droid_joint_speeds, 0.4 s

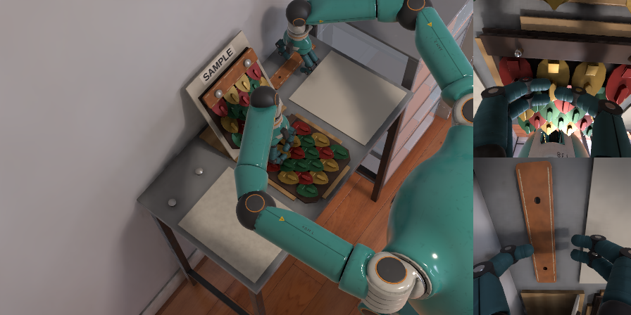R joints 114 69 -83 74 -82 82 37, 633 -308 24, 4 0 -100, -99 11 -4, 49, tips 0 -33 131, 12 33 132, -12 33 132. L joints 118 31 -74 73 -78 97 -27, 506 -23 23, -24 3 -97, -10 -99 -1, 4, tips 0 12 129, 12 -10 130, -12 -10 130. Torso joints 331. Base. Camera 72 649 1546, 32 -35 -88, -84 -54 -9

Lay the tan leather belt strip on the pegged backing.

[0.01, 0.02, 0.02, 0.03, -0.06, -0.07, 0.02, 0.60, 0.000, -0.003, 0.000, 0.000, 0.000, 0.000, 0.000, 0.000, 0.000, 0.00, 0.00, 0.00, 0.00, 0.00, 0.00, 0.00, 1.00, 0.000, 0.000, 0.000, 0.000, 0.000, 0.000, 0.000, 0.000, 0.000, 0.000, 0.000, 0.000, 0.000]
